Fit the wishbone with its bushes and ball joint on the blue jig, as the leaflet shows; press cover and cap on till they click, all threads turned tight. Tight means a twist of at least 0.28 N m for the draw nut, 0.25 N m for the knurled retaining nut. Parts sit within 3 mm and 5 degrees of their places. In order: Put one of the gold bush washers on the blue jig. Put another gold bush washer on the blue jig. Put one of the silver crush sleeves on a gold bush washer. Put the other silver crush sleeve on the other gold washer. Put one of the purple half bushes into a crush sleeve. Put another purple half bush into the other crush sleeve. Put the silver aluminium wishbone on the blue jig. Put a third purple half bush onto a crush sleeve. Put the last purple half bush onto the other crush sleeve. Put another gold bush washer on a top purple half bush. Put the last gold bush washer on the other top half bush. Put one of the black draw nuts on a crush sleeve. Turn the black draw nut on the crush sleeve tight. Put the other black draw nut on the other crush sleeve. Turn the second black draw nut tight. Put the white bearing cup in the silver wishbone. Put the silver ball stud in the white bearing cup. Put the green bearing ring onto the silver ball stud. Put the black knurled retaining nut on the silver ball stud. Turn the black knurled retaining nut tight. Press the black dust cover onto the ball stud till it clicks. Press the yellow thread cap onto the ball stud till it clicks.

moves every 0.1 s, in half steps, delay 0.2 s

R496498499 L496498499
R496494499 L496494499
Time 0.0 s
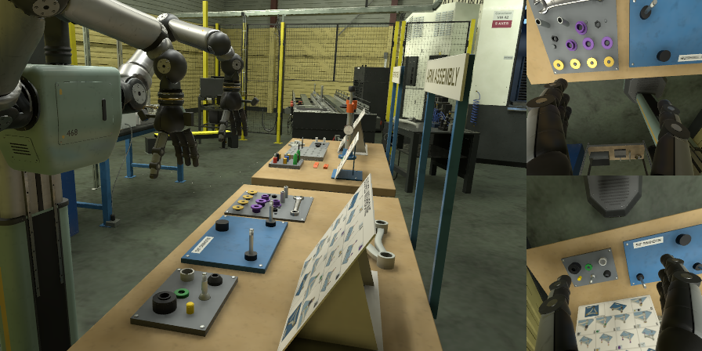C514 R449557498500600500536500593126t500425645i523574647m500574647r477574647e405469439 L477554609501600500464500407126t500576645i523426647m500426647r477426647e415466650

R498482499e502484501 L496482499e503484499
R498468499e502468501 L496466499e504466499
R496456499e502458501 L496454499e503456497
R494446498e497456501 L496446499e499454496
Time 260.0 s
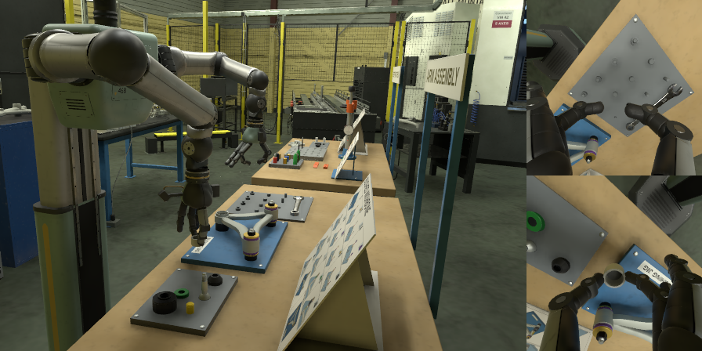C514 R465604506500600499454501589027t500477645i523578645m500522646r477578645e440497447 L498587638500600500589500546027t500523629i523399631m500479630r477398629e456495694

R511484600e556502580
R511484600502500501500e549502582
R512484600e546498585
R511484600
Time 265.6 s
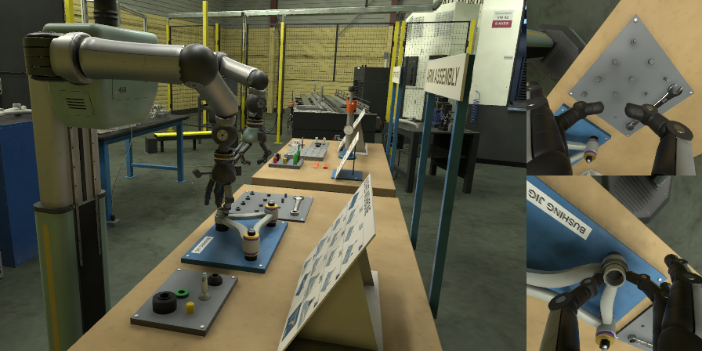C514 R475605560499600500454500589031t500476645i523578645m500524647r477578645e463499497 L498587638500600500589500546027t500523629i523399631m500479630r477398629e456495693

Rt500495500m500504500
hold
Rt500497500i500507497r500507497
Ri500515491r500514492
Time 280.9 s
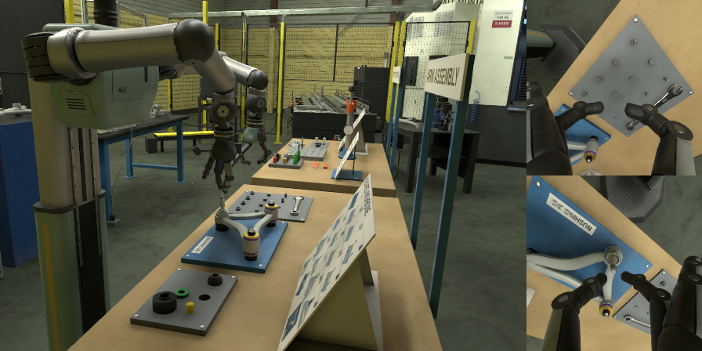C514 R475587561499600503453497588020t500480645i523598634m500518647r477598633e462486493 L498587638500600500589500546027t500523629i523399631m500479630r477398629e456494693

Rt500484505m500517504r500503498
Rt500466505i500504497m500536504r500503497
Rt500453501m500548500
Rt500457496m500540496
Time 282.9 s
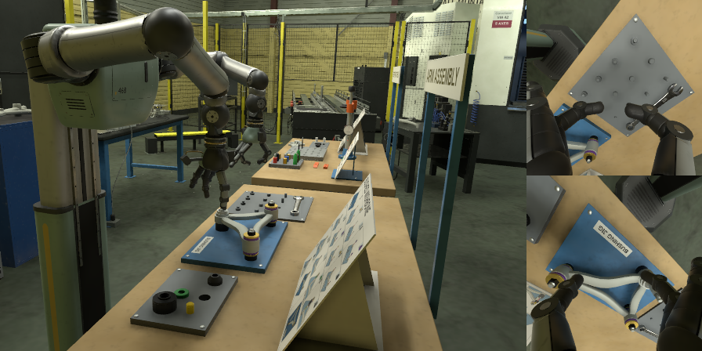C514 R470590528499600502445498583079t500446645i523602629m500543644r477602629e451485464 L498587638500600500589500546027t500523629i523399631m500479630r477398629e456495693

R486532399498490499500t500509496m500496493
R485534401498490499500t500509493m500496495
R485532401498492499500t500509490m500497498
R485532401498492499500t500509487
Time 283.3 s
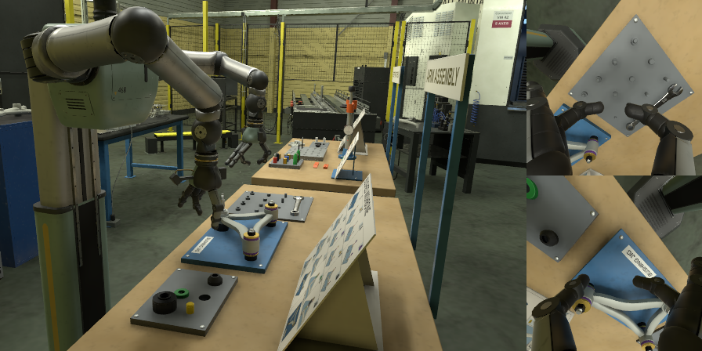C514 R467598506499600501439498579058t500457642i523602629m500533633r477602629e441487448 L498587638500600500589500546027t500523629i523399631m500479630r477398629e456495693

R484532403501492498500t500508492m500500499e436526441
R485534401501492498500t500502501i500498502m500495498r500498502e430532441
R485534401498492499500t500496503i500501500m500499500r500501500e430542447
R486532399498492499500t500499498
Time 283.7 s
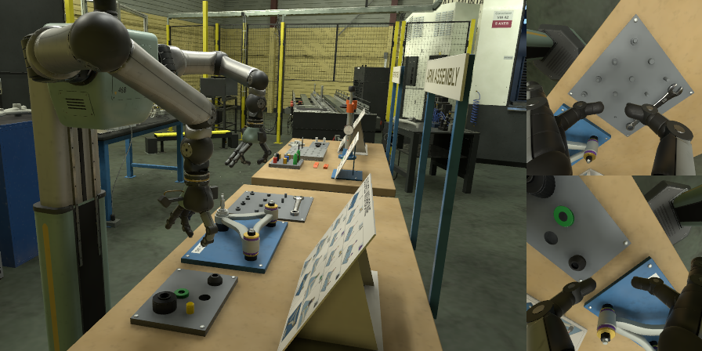C514 R464605484499600501434499575045t500467631i523602629m500530630r477602629e426492435 L498587638500600500589500546027t500523629i523399631m500479630r477398629e456495694

R485532405498492499500t500502497
R489530419498492499500t500505498i500498502m500494498r500498501e453522477 Le505498498
R490530441498494499500t500500499i500501499m500501500r500501499e464526483
R493532468t500502498r500503497e485526495
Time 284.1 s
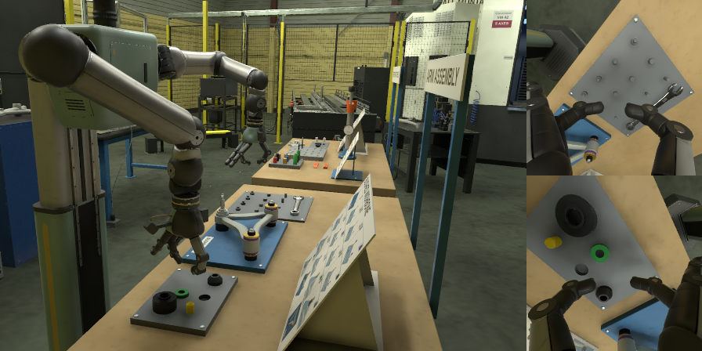C514 R462612464499600500430499571043t500467630i523602630m500528630r477601631e413499427 L497587638500600500589500546027t500523629i523399631m500479630r477398629e456495694

R497526486r500503498e498514499
R499514496t500501499r500504497
R498504499r500502498
hold
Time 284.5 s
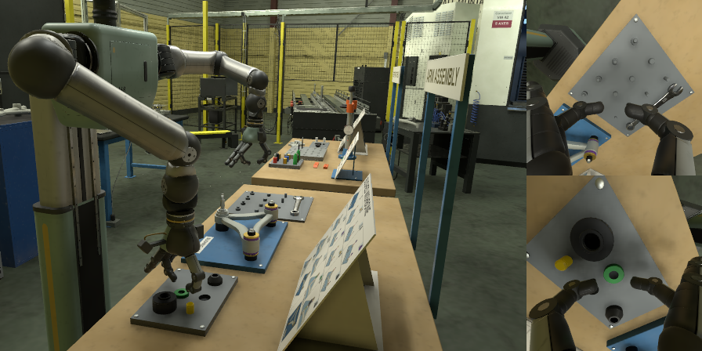C514 R461618459500600500429500570043t500468629i523601630m500529630r477602630e411502427 L497587638500600500589500546027t500523629i523399631m500479630r477398629e456495693

hold
R497500501r500502498
hold
hold
hold
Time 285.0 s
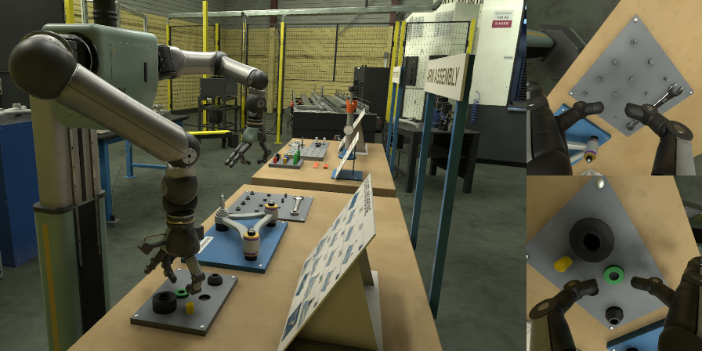C514 R461618460500600500429500570044t500468629i523601630m500530631r477601631e411502427 L497587638500600500589500546027t500523629i523399631m500479630r477398629e456495694

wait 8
R499510502
R499522502
R498526499
R498520499
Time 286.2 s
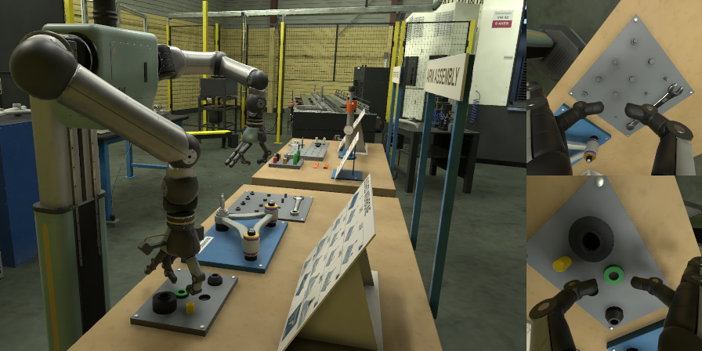C514 R461620460500600500429500570044t500468629i523601630m500530631r477601631e412504427 L497587638500600500589500546027t500523629i523399631m500479630r477398629e456495694

R498510499
hold
Rt500505501i500501499m500497501r500502498
Rt500508501m500493501
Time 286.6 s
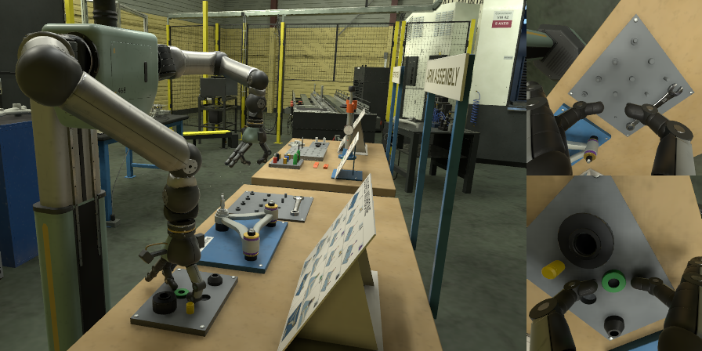C514 R461623460500600500429500570043t500468628i523601630m500529630r477601631e413505427 L497587638500600500589500546027t500523629i523399631m500479630r477398629e456495693

Rt500511501m500490501
Rt500511500m500489500
R496504501t500499499m500498499
Rt500500498i500499500m500494497r500500499
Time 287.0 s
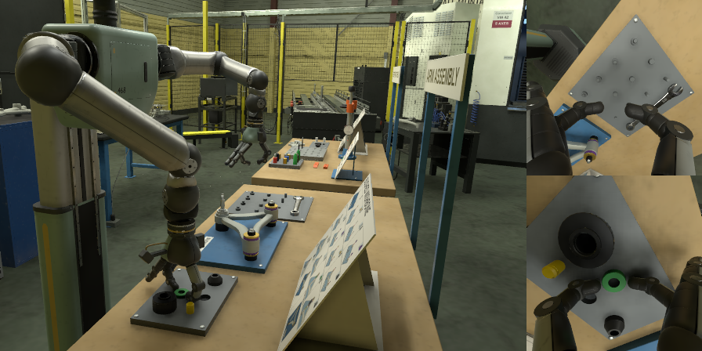C514 R461623460500600500429500570029t500476629i523601631m500523631r477600631e413505427 L497587638500600500589500546027t500523629i523399631m500479630r477398629e456495693

Rt500503497i500496503m500489494r500497503
Rt500506497i500494505m500488494r500494505
Rt500508497i500495504m500487495r500494505
Ri500496503r500494505
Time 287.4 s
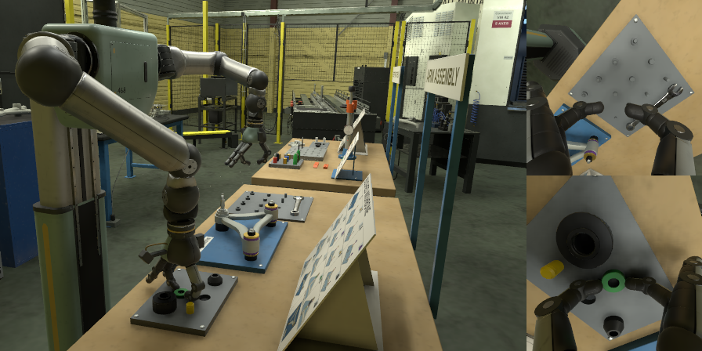C514 R461623460500600500429500570027t500476628i523595635m500521629r477597634e413505428 L497587638500600500589500546027t500523629i523399631m500479630r477398629e456495693

Rr500494504
Ri500497502r500494504
Rt500508497
R499492496
R501474496i500499501m500487494r500496503
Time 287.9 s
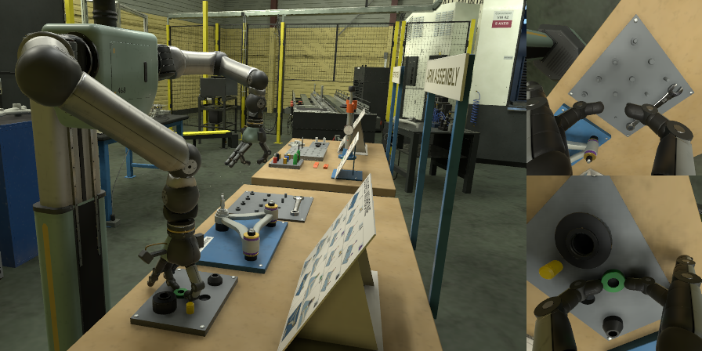C514 R461623460499600500429499570027t500476628i523590640m500520630r477593637e413505428 L497587638500600500589500546027t500523629i523399631m500479630r477398629e456495693

R502460505
R501454515
R503456537500502500500t500506498m500491496
R506460564500506500500t500503499m500495498
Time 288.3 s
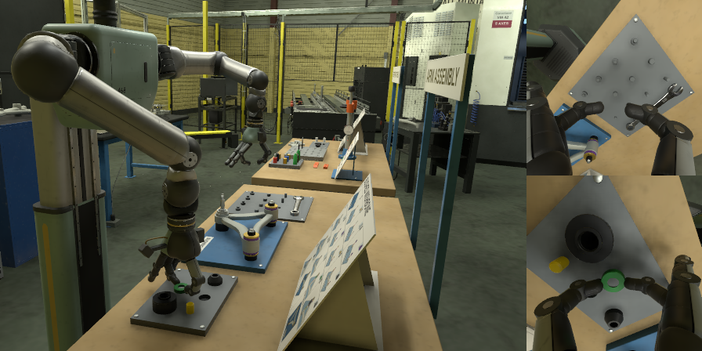C514 R461617461500600500429500570027t500476628i523588640m500520630r477588641e412502427 L498587638500600500589500546027t500523629i523399631m500479630r477398629e456495693

R508464584500508500500e549488524
R510466595500510500500e564488536
R511466600500510500500t500505499m500494498
R511466600500508500500t500506498m500492497
